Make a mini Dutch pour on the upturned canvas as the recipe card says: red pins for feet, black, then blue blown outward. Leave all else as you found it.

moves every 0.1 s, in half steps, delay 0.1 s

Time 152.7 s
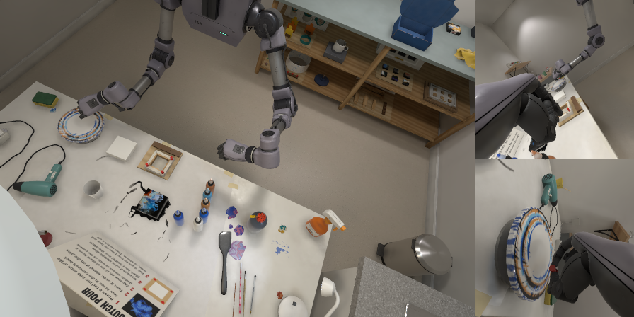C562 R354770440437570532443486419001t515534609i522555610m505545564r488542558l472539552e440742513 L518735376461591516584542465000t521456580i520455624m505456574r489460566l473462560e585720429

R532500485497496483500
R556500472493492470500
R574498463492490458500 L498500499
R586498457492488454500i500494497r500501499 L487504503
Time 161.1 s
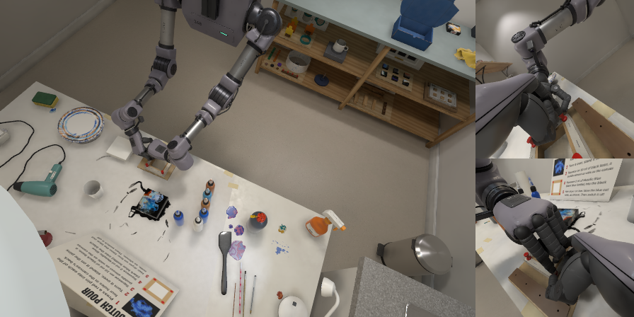C562 R441782396572569505492515401011t515528608i523565609m505543574r489540566l473538559e446735489 L441777396464590523576543451000t521456580i520452625m505456574r489460566l473462560e513720437

R498492504 L501512507
R495480502498500499500 L500498504i500502499
R489470499497500501500 L502482501500496500500i500506498
R487466503491498505500 L512472495503486504500i500501500
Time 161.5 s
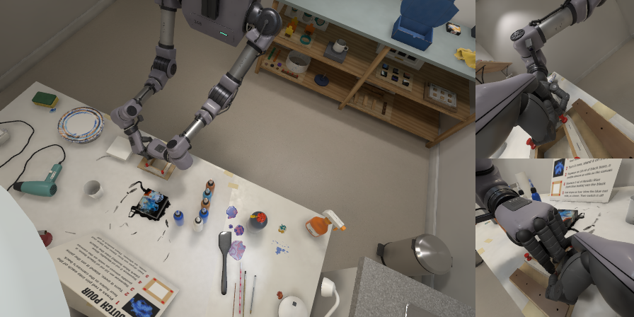C562 R440779397572569504492514401011t515528608i522565609m505543574r489540566l473538559e445735490 L441776397464591523577542452000t521456580i520454623m505456574r489460566l473462560e513722439

R487466505480496508500 L526472488508476506500
R487476509471494515500 L544486484513466509500i500497502
R487488514462494519500 L554496480514456512500
R488494516454494522500 L562502477515450514500i500499501
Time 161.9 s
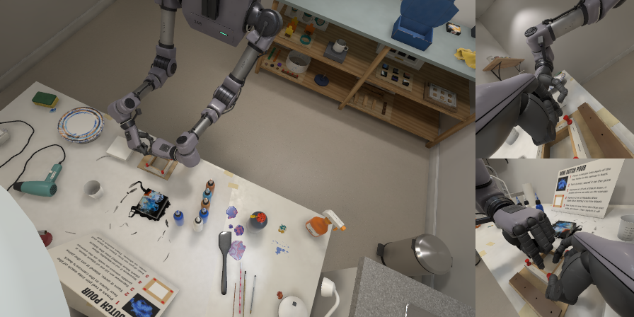C562 R436773397565575494495497400011t515528608i523565609m505543574r489540566l473538559e445738496 L447771393456587520583549472000t521456580i520454624m505456574r489460566l473462560e524732447

R488498516453492524500 L562504479517450515500
R486498515453492524500 L561504476517448515500
R485498513454494522500 L562504475517446515500
R487500514456494521500 L557504479515450514500
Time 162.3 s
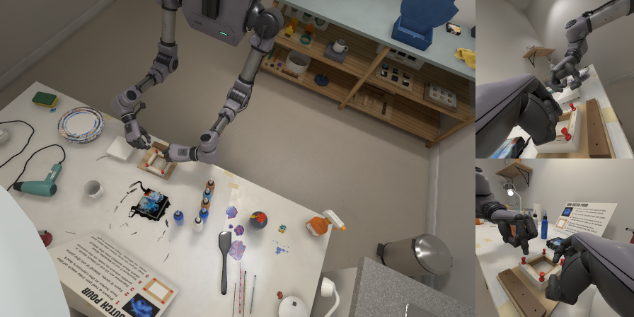C562 R433772400552580470504462408011t515528608i523565609m505543574r489540566l473538559e445742508 L460771388441580510581558510000t521456580i520453624m505456574r489460566l473462560e540740458

R487500514459494520500 L554504482514454512500
R489500508469496514500 L539502484511466510500
R493500505480496508500 L526502488506478505500
R497500501491498505500 L512502493503488504500
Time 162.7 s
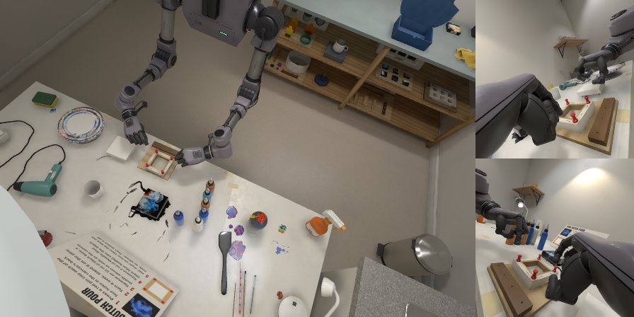C562 R430772402544575451514440421011t515528608i523565609m505543574r489540566l473538559e441743514 L469772384434575500569561538000t521456580i520453624m505456574r489460566l473462560e549743466

R498500499
R500500500 L500500500
hold
hold
hold
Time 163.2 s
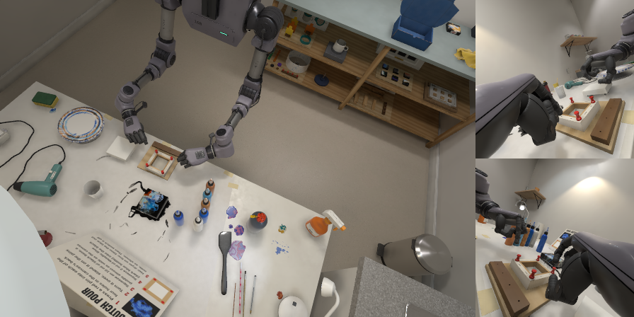C562 R430772402543575449515439422011t515528608i523565609m505543574r489540566l473538559e441743515 L470772383433574498567562541000t521456580i520453624m505456574r489460566l473462560e550743467

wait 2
R499500497
hold
R500500500
hold
Rt504502501i500503502m500500502
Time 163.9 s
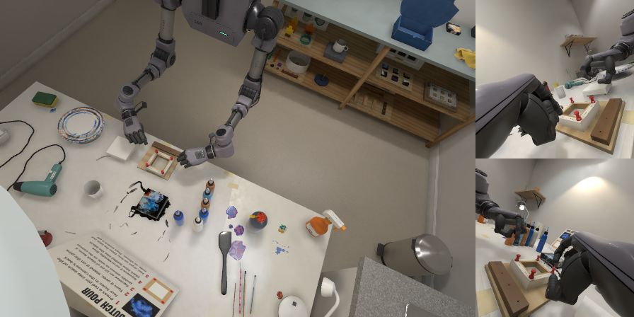C562 R430772401543575449515439422011t515528608i523565609m505543574r489540566l473538559e441743515 L470772383433574498567562541000t521456580i520453624m505456574r489460566l473462560e550743467

Rt524514503i501517509m500499515r500499507l500499501
Rt542532496i505549506m500528545r500508533l500499514
Rt542548481i507567489m500581543r497549553l496523540
Rt521555468i505551482m500601512r492593530l487567536
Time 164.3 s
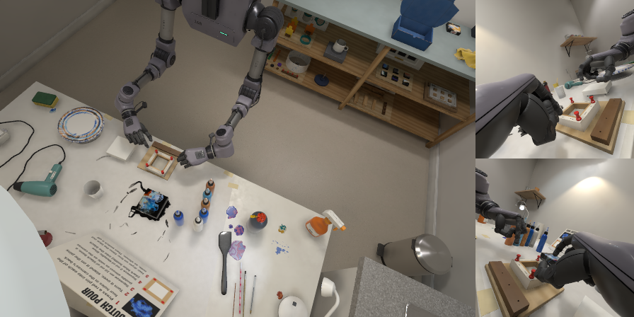C562 R430772402543575449515439422022t560558605i527615616m505575622r489551604l473539580e441743515 L470772383433574498567562541000t521456580i520453624m505456574r489460566l473462560e550743467

Rt495546471m500573485r491593494l483581508
Rt488527482i501509491m500530483l488557485
Rt496507494i500501500m500506495
Rt498494505i498479517m500478513r501495504l499504496
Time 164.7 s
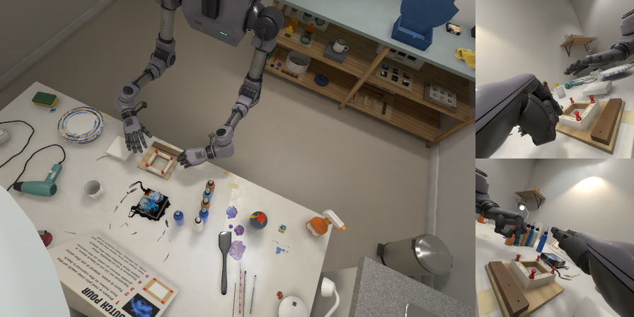C562 R430772401543575449515439422027t559602575i530640600m505648608r480643599l456619588e441743515 L470772383433574498567562541000t521456580i520453624m505456574r489460566l473462560e550743467

Rt494479512i494446529m500430514r505451522l504480513
Rt483467511i492423521m500405480r508409502l513439511
Rt472458503i493432506m500428452r507413462l515425483
Rt470462494i496460496r503452451l510447460
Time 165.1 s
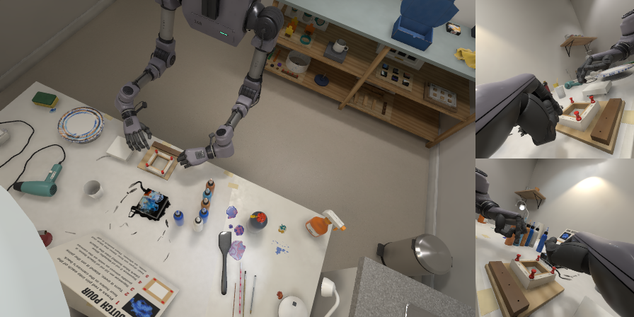C562 R430772401543575449515439422000t542569588i522563628m505549595r488551601l469558597e441743515 L470772383433574498567562541000t521456580i520453624m505456574r489460566l473462560e550743467

Rt482478494r500488470l504480464
Rt490489497m500499494
Rt498498498i500498500r500500494l500499494
R501506498t498498498 L498506499
